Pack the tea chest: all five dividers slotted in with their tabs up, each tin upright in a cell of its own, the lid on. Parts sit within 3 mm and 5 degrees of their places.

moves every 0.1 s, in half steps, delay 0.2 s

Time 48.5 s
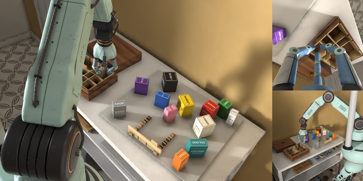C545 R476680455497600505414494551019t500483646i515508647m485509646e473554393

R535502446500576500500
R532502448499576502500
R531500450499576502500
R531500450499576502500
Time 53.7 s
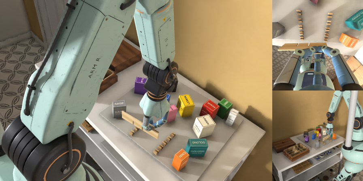C545 R520674384500600499541499409000t500493646i505502645m491505646e498532356

R435500596499462502500
R433502597501460503500
R433502597501460503500
R435500596500458504500
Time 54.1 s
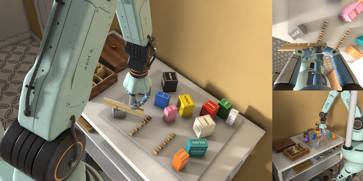C545 R506672404499600497564498423000t500493646i505502645m491505646e489533364

R435500596500456504500
R433502597501454503500
R433502595501454503500
R435500596503456503500
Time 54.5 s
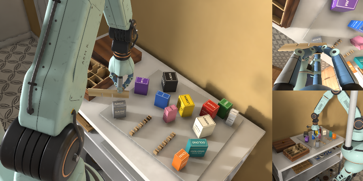C545 R492672425499600496585499448000t500493646i506502645m491505646e482538375

R435500596502456505500
R433500595500456504500
R433500595501458503500
R433500595503460503500
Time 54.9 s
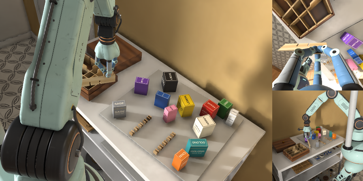C545 R477672446498600496598501480000t500493646i506502645m491505646e474546385

R436500594503462503500
R436500594501462503500
R436500594501466503500
R437502592503470503500
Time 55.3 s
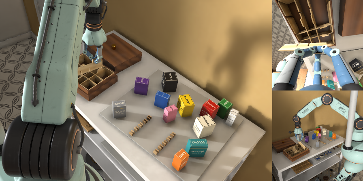C545 R464672465497600495600503506000t500493646i506502645m491505646e466558396

R447510579504476502500
R458520565504482502500
R475530541502490501500
R486534522502496501500
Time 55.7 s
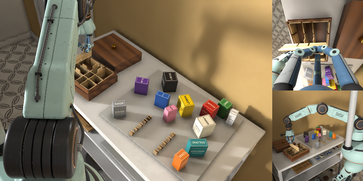C545 R450673485497600495595505531000t500493646i506502645m491505646e459578406

R494520508
hold
hold
R503506503497504497500
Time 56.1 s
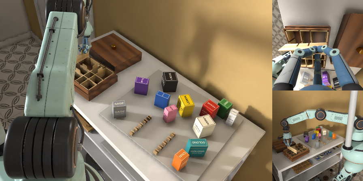C545 R447679489497600495594505534000t500493646i506502645m491505646e456591409

R502510505492510494500
R500512504494508495500
R499510502
R501508498
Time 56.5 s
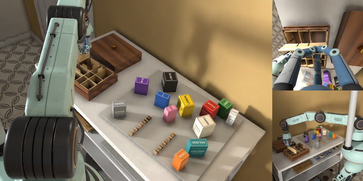C545 R447680490499600492595503530000t500493646i506502645m491505646e455597410

R503510499
R503508503
R502506505
R501504503501500498500
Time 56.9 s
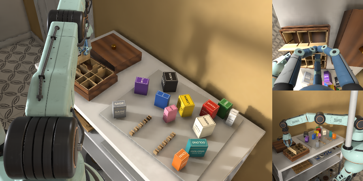C545 R448682490500600492596503529000t500493646i506502645m491505646e455601410

R500504500503500497500
R499502497504500495500
R497502497504500495500
R497504497505500498500
